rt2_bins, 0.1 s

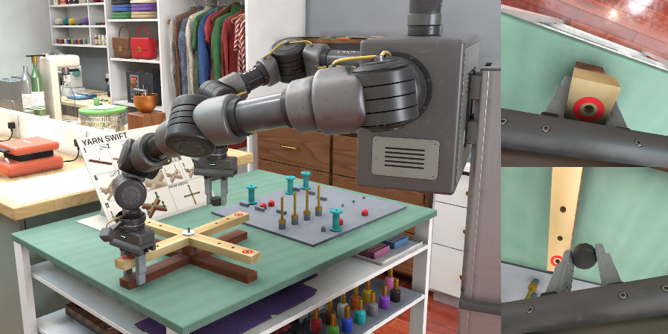R 604 -164 117, 0 0 -100, 99 15 0, 31. L 654 165 18, 0 0 -100, 96 -27 0, 36. Base. Camera -133 1239 600, 40 -88 -24, -91 -41 -1

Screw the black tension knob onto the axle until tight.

0 130 146 129 128 129 138 254 128 128 128 128 128 128 195 128 128 128
